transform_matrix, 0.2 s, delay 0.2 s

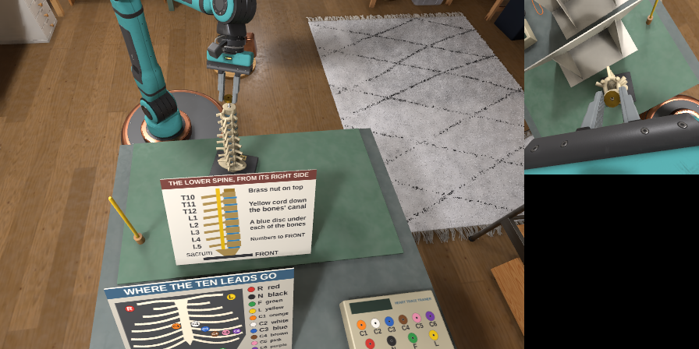R 206 593 378, 39 19 -90, 44 -90 0, 25. Base. Camera 672 1024 989, -45 -29 -84, -60 80 4
matrix: 0.809 0.438 0.392 0.206 0.394 -0.899 0.191 0.593 0.436 0.000 -0.900 0.378; gripper: 0.025
base: 0.000 0.000 0.000

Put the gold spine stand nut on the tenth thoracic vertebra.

matrix: 0.809 0.438 0.391 0.206 0.395 -0.899 0.191 0.594 0.435 0.000 -0.900 0.366; gripper: 0.020
